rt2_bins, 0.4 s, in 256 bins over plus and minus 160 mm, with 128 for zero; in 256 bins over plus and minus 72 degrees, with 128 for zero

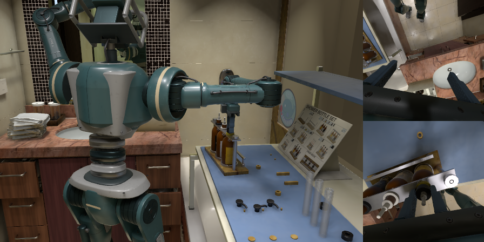R 438 -308 1051, 1 0 -100, -86 -51 -1, 30. L 346 232 1414, 0 0 -100, 0 100 0, 110. Base. Camera -816 -667 1462, 87 41 -28, 43 -90 0

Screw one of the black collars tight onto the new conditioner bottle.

0 128 128 133 128 128 128 205 128 128 128 128 128 128 0 128 128 128
